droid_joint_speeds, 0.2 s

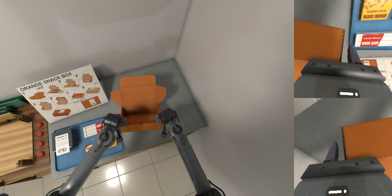R joints 6 2 -32 83 -9 -76 24, 437 -35 117, 17 5 -98, -30 95 0, 33. L joints -15 8 -16 103 12 -77 22, 361 209 116, 17 5 -98, -30 96 0, 33. Torso joints 688. Base. Head 12 68. Camera 216 12 976, 37 8 -93, 21 -98 0

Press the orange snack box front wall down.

[0.02, -0.03, 0.02, -0.02, 0.00, -0.03, 0.00, 0.68, 0.01, 0.04, -0.03, 0.00, 0.02, 0.00, 0.01, 0.68, 0.001, 0.000, 0.000, 0.00, 0.00, 0.00]
